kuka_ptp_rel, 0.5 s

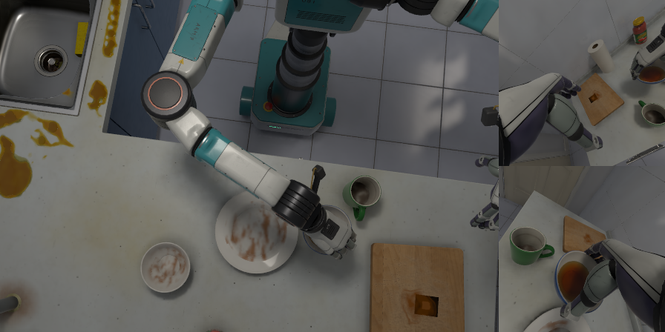R joints 96 21 -89 85 93 -54 -2, 572 80 162, -1 0 -100, 41 91 0, 93, tips 16 -13 120, 21 109 116, 4 108 122, -12 106 118, -29 99 100. L joints 106 68 -61 111 83 -98 40, 480 310 380, 0 0 -100, -100 0 0, 93, tips 15 10 122, 21 -103 119, 4 -105 123, -13 -106 119, -28 -102 98. Torso joints 366. Camera 614 -107 1157, -16 -1 -99, -13 99 1

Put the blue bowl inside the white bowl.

R: PTP_REL {A1 -1.29, A2 -11.81, A3 1.99, A4 -12.19, A5 6.25, A6 -2.38, A7 -14.07}
R: GRIP(91.7)
L: PTP_REL {A1 0.15, A2 -0.12, A3 0.05, A4 -0.12, A5 0.03, A6 -0.17, A7 -0.01}
SET_torso({t1 -1.1})
